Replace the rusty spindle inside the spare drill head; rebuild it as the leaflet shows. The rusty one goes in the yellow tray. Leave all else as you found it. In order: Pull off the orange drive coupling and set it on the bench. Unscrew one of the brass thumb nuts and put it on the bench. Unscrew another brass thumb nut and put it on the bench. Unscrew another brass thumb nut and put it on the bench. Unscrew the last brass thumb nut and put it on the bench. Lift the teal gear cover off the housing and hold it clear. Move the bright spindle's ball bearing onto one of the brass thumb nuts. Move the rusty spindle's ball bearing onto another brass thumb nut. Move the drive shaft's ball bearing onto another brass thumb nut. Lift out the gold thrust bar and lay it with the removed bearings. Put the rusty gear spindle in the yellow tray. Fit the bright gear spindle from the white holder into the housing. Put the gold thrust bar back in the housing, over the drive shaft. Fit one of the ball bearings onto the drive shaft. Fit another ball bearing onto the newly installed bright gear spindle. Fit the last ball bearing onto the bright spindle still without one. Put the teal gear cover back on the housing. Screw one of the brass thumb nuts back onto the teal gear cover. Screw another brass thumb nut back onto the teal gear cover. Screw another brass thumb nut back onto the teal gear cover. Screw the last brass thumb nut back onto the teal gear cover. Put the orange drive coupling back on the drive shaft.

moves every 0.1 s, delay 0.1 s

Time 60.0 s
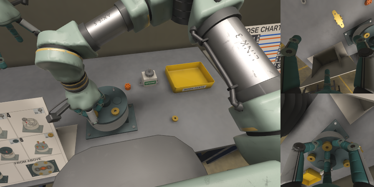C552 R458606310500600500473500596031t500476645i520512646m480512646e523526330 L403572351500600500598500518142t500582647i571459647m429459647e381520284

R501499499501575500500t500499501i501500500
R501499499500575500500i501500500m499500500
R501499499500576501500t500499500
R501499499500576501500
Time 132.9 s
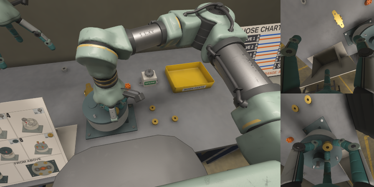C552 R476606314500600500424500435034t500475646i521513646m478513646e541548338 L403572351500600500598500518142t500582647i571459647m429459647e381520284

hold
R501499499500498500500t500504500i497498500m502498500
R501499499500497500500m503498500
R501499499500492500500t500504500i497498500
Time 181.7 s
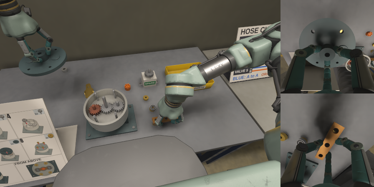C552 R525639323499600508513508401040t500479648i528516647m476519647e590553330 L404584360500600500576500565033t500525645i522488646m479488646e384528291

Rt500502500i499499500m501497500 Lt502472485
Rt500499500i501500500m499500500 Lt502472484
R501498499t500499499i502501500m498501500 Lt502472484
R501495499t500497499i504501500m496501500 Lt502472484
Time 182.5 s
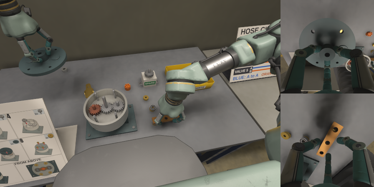C552 R525632323499600508512508401058t500466647i534520647m468521647e591549329 L404584360500600500576500565033t500525645i522488646m479488646e384528291

R491430498499509500500t500499499i497498500m502496500e496454494 Lt502472484
R483426498498511500500i495497500 Lt502472485
R472428499498512500500t500501500 Lt502472485
R460434499497513500500 Lt502472484
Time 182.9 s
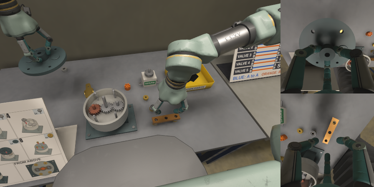C552 R520609323499600507501507400054t500465647i531518647m470518647e588534328 L404584360500600500576500565033t500525645i522488646m479488646e384528292

R447447498497513500500 Lt502472484
R436461498497514500500 Lt502472485
R428476498497514500500 Lt502472485
R423488498497514500500 Lt502472485
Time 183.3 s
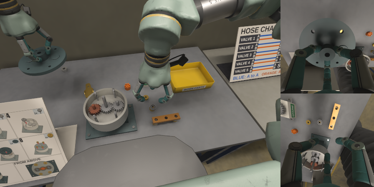C552 R502595323500600504486504401053t500466647i530517647m470518647e570525331 L404584360500600500576500565033t500525645i522488646m479488646e384528292

R422495498498514501500 Lt502472484
R421498498498513501500 Lt502472484
R422499498499512501500 Lt502472485
R423501498499510501500 Lt502472485
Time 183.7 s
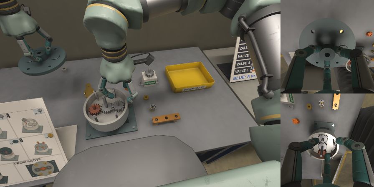C552 R476594323501600501472501404053t500466647i530517647m470518647e545526334 L404584360500600500576500565033t500525645i522488646m479488646e385528291

R430510498 Lt502472485
R441520498 Lt502472485
R461528499 Lt502472485
R481530499 Lt502472485
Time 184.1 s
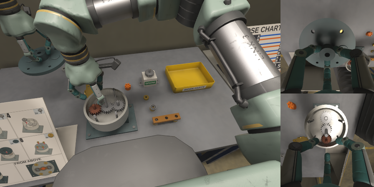C552 R456599323501600500467500406053t500466647i530517647m470518647e525530332 L405584360500600500576500565033t500525645i522488646m479488646e385528292

R494522499 Lt502472485
R501512499 Lt502472485
Lt502472485
Lt502472485
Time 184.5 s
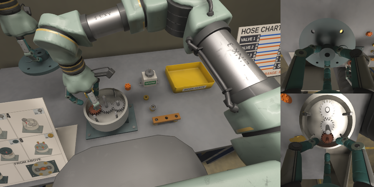C552 R454605323500600500467500406053t500466647i530517647m470518647e523534332 L405584360500600500576500565033t500525645i522488646m479488646e385528291

Lt502472485
Lt502472485
R501500499t500509500i492496500m508495500 Lt502472485
R501503499t500513500i489494500m511493500 Lt502472485
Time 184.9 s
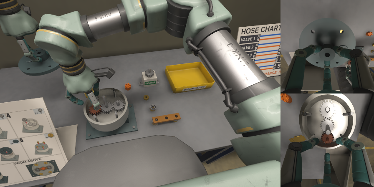C552 R454605323500600500467500406049t500468647i528516647m472516647e523534332 L405584360500600500576500565033t500525645i522488646m479488646e385528291

R501506498t500506500i495497500m505497500 Lt502472485
R501508498t500505498i493496497m507496497 Lt502472485
R501509498t500503500i497498500m504498500 Lt502472485
R501509499t500505499i495497498m506497498 Lt502472485
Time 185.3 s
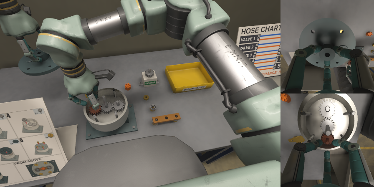C552 R454607323500600500467500406028t500478646i519511646m481511646e522536332 L405584360500600500576500565033t500525645i522488646m479488646e385528291

R502509499t500509496i489494495m511494495 Lt502472485
R502509499t500499501i500500501m500500501 Lt502472485
R502509499t500497502 Lt502472485
R501509499500500501500 Lt502472485
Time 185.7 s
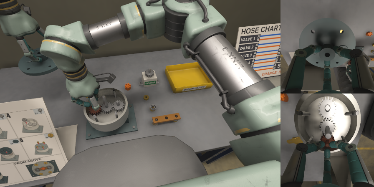C552 R454611323500600500467500406022t500481646i516509646m484509646e522538333 L405584360500600500576500565033t500525645i522488646m479488646e385528291

R501507498 Lt502472485
Rt500499500 Lt502472485
Lt502472485
Lt502472485
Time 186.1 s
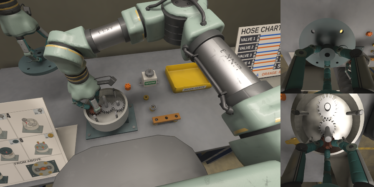C552 R454613323500600500467500406025t500479647i518511647m483510647e522540333 L405584360500600500576500565033t500525645i522488646m479488646e385528291

Lt502472485
Rm499501500 Lt502472485
Rt500504500i496498500m504498500 Lt502472485
Rt500505500i495497500 Lt502472485
Rt500505500m505497500 Lt502472485
Rt500505500i495497500m505497500 Lt502472485
Rt500505500i495497500m505497500 Lt502472485
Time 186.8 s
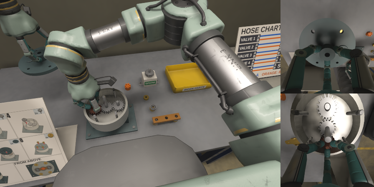C552 R454613323500600500467500406015t500484647i514508647m487508647e522540333 L405584360500600500576500565033t500525645i522488646m479488646e385528291

Rt500505500i495497500m505497500 Lt502472485
Rt500501500i499499500m505497500 Lt502472485
Rt500504498i494496497m506497497 Lt502472485
Rt500513493i484490489m515491489 Lt502472485
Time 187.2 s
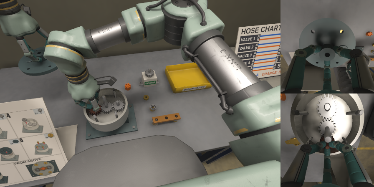C552 R454613323500600500467500406009t500487647i511507648m490506648e522540333 L405584360500600500576500565033t500525645i522488646m479488646e385528291

Rt500517491i479488486m519489486 Lt502472485
Lt502472485
R502495499t500515492 Lt502472485
R502491499 Lt502472485i465523472
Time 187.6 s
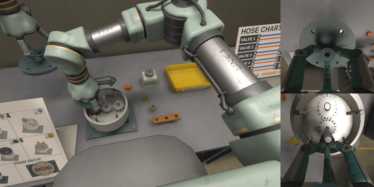C552 R454613323500600500467500406006t500489646i510506647m492505646e522540333 L405584360500600500576500565033t500525645i522488646m479488646e385528291

R501488499 Lt502472485
R501486499 Lt502472485
R501486499t500516491i480487486m519489486 Lt502472485
R502484499t500518489i477486483m521488484 Lt502472485
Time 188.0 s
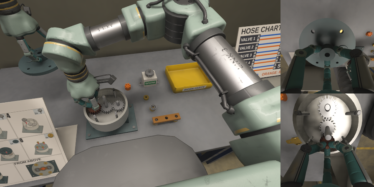C552 R454610323500600500467500406006t500489646i510506647m492505646e523538333 L405584360500600500576500565033t500525645i522488646m479488646e385528291

R502479499t500520488i475485481m524486482 Lt502472485
R502473499i474484480m525486481 Lt502472485
R501467498t500520488 Lt502472485
R501463498 Lt502472485m529515482
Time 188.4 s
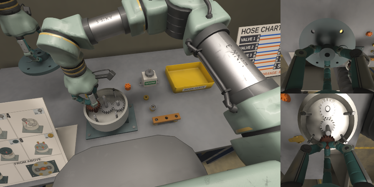C552 R454604323500600500467500406005t500489646i510506647m492505646e523533332 L405584360500600500576500565033t500525645i522488646m479488646e385528291

R501461498 Lt502472485
R502460498 Lt502472485
R502462499 Lt502472485
R502466499 Lt502472485
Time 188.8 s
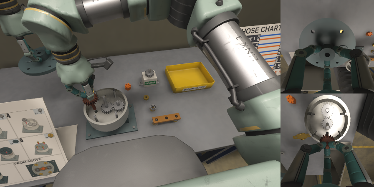C552 R454592323500600500467500406005t500489646i510506647m492505646e524525330 L405584360500600500576500565033t500525645i522488646m479488646e385528291

R502476499 Lt502472485
Lt502472485
Lt502472485
Lt502472485
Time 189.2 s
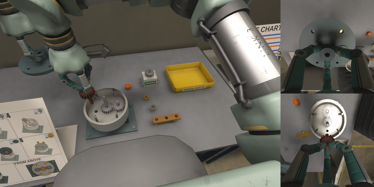C552 R454586323500600500467500406005t500489646i510506647m492505646e524522328 L405584360500600500576500565033t500525645i522488646m479488646e385528291

Lt502472485
Lt502472485
R501491498 Lt502472485
R502479498 Lt502472485
R508467502 Lt502472485
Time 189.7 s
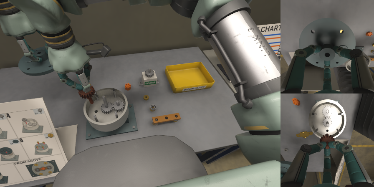C552 R454584323500600500467500406005t500489646i510506647m492505646e524521328 L405584360500600500576500565033t500525645i522488646m479488646e385528291

R521460509 Lt502472485
R535465518 Lt502472485
R547476525 Lt502472485
R555488530 Lt502472485
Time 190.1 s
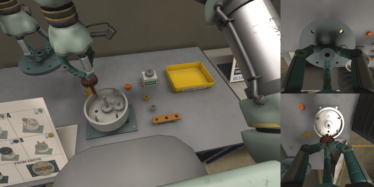C552 R462573328499600500467500406005t500489646i510506647m492505646e534514327 L405584360500600500576500565033t500525645i522488646m479488646e385528292

R558495532 Lt502472485
R559499532500500498500i475483480 Lt502472485
R558501531501500496500 Lt502472485
R557503531502500493500 Lt502472485
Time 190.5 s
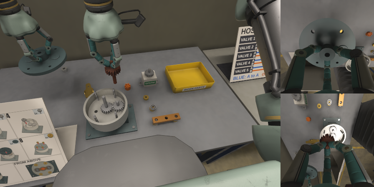C552 R480573338501600500467500406005t500489646i510506647m492505646e550514329 L404584360500600500576500565033t500525645i522488646m479488646e384528291

R557504531502500490500 Lt502472485
R557505531502500488500 Lt502472485
R557507531502500488500 Lt502472485
R557508531503500487500 Lt502472485
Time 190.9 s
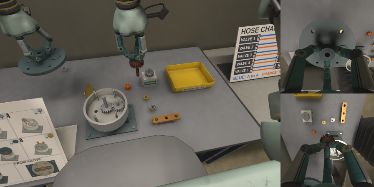C552 R498575349512599502467506406005t500489646i510506647m492505646e559512328 L404584360500600500576500565033t500525645i522488646m479488646e384528291

R557509532503500487500 Lt502472485
R557509531503500487500 Lt502472485
R557509531503500487500 Lt502472485
R556509531503500487500 Lt502472485
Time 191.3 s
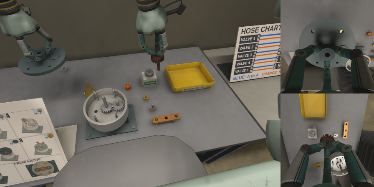C552 R516579359526597505469513406005t500489646i510506647m492505646e565512326 L404584360500600500576500565033t500525645i522488646m479488646e384528291

R556510531503500487500 Lt502472485
R556510531503500487500 Lt502472485
R556510531503500487500 Lt502472485
R557510531503500487500 Lt502472485
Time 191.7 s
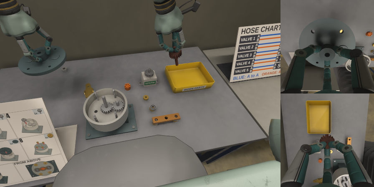C552 R535582370539592507471520406005t500489646i510506647m492505646e569512326 L404584360500600500576500565033t500525645i522488646m479488646e384528291

R556510531503500487500e504514503 Lt502472485
R555513530503500487500e506523507 Lt502472485
R554518529503500487500e506528510 Lt502472485
R551526527503500487500e507535514 Lt502472485
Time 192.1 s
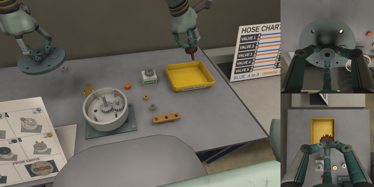C552 R552585380551585509474526407005t500489646i510506647m492505646e572516327 L404582360500600500576500565033t500525645i522488646m479488646e385527291

R545535525503500487500e503537515 Lt502472485
R535545519502500487500 Lt502472485
R523553512502500489500 Lt502472485
R511554505502499492500 Lt502472485m528515482
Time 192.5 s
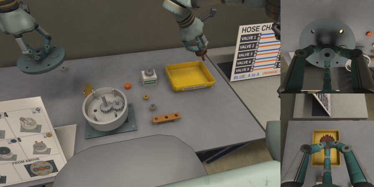C552 R565599388563577511477531408005t500489646i510506647m492505646e572527331 L404582360500600500576500565033t500525645i522488646m479488646e384527291

R504548500 Lt502472485
R501534498 Lt502472485
R500519498501500499500 Lt502472485
Lt502472485
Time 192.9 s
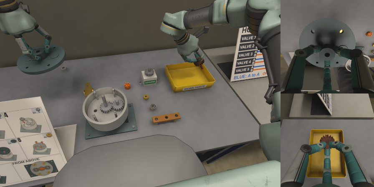C552 R566612388566574512479533408005t500489646i510506647m492505646e571536334 L404582359500600500576500565033t500525645i522488646m479488646e384527291

Lt502472485
Lt502472485
Lt502472485
Lt502472485
Lt502472485
Lt502472485
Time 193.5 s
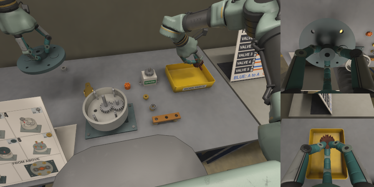C552 R566613388566574512479534408005t500489646i510506647m492505646e571537334 L404582360500600500576500565033t500525645i522488646m479488646e384527291

R500497498 Lt502472485
Rt501520487i475482479m524487481 Lt502472485
Lt502472485
Lt502472485
Lt502472485
Lt502472485
R500499498 Lt502472485
R500507499 Lt502472485
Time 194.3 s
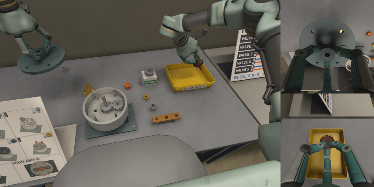C552 R566613388566574512479534408005t500489646i510505647m492505646e571537334 L404582360500600500576500565033t500525645i522488646m479488646e384527291

R500516499 Lt502472485
R501524499t501521488m523487483 Lt502472485
R501527499 Lt502472485
R501527499 Lt502472485
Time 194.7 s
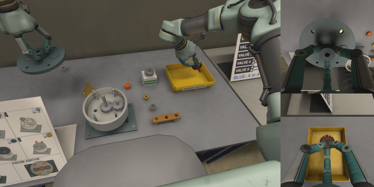C552 R566619389566574512479533408005t500489646i510505647m492505646e570541335 L404582360500600500576500565033t500525645i522488646m479488646e385527291

R500524499t501521487 Lt502472485
R498518498 Lt502472485
R495513497 Lt502472485
R493509497t501521487 Lt502472485
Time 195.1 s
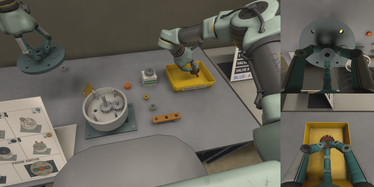C552 R565627389566574512479533408005t500489646i510505647m492505646e569547336 L404582359500600500576500565033t500525645i522488646m479488646e384527291

R492509496t501521487 Lt502472485
R491510496t501521487 Lt502472485
R491511497t501520487 Lt502472485i465524472
R492511497t501520488 Lt502472485
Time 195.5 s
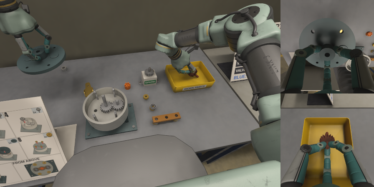C552 R563630388566574513480534408005t500489646i510506646m492505646e566549337 L404582360500600500576500565033t500525645i522488646m479488646e385527291

R494511497t501520488m524486482 Lt502472485
R496510497 Lt502472485
R497509498 Lt502472485
R498507498 Lt502472485
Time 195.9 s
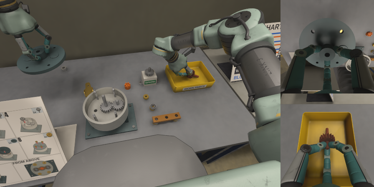C552 R560634388566574513480534408005t500489646i509506646m491505647e564552338 L404582360500600500576500565033t500525645i522488646m479488646e385527291

R499505498t501520488i476482480m526486480 Lt502472485
Lt502472485
Lt502472485
Lt502472485
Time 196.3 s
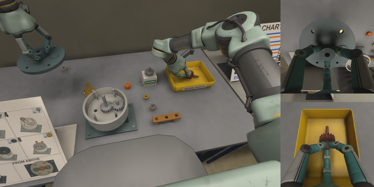C552 R560635388566574513480534408005t500490645i509506646m491505647e563553338 L404582360500600500576500565033t500525645i522488646m479488646e385527291

Lt502472485
Lt502472485
Lt502472485
Rt501510495i488490492m515493491 Lt502472485
Rt500499500i499500500m501500500 Lt502472485
Rt500498500i501500500m499501500 Lt502472485
R501499499500500501500t500497500i502501500m498501499 Lt502472485
Rt500497500i503501500m498501499 Lt502472485
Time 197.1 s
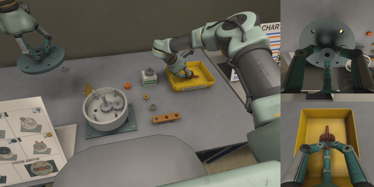C552 R560635388566574512480534408010t500487646i510508646m488507649e564553338 L404582360500600500576500565033t500525645i522488646m479488646e385527291

Rt500493500i507503500m493504498 Lt502472485
Rm494504498 Lt502472485
Ri505502500m495503497 Lt502472485
R501498498t500498501m499501499 Lt502472485
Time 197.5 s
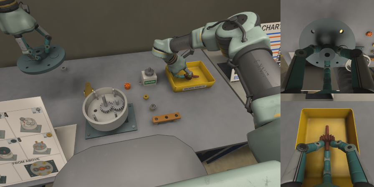C552 R560635388566574512479534408024t500481646i516510646m481511647e564553338 L404582360500600500576500565033t500525645i522488646m479488646e385527291

Rm501500500 Lt502472485
Lt502472485
R500497498 Lt502472485
R497492498m501499500 Lt502472485
R492484497 Lt502472485
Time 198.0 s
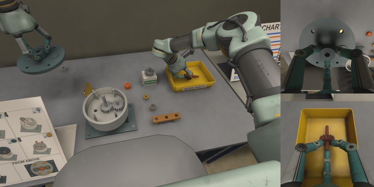C552 R560635388566574512479534408026t500479647i518511646m481511646e564553338 L404582360500600500576500565033t500525645i522488646m479488646e385527291

R487472496 Lt502472485
R485460495 Lt502472485
R487450496499500503500 Lt502472485
R492444496498500507500 Lt502472485
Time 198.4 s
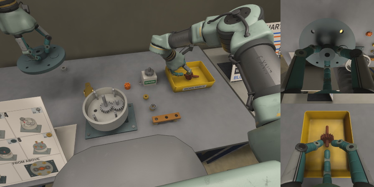C552 R556627387566574513480534408026t500479647i518511646m482510646e562545337 L404582360500600500576500565033t500525645i522488646m479488646e385527291

R492443497497500513500 Lt502472485
R487446497496500518500 Lt502472485
R474457497495500522500 Lt502472485
R462471496495501524500 Lt502472485
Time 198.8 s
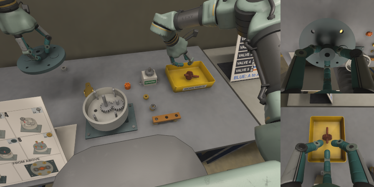C552 R551610386554583510475527407026t500479647i518511646m482510646e569534334 L404582360500600500576500565033t500525645i522488646m479488646e385527291

R452484496495501525500 Lt502472485
R448492495495501525500 Lt502472485
R447496495495500525500 Lt502472485
R446497495496500525500 Lt502472485
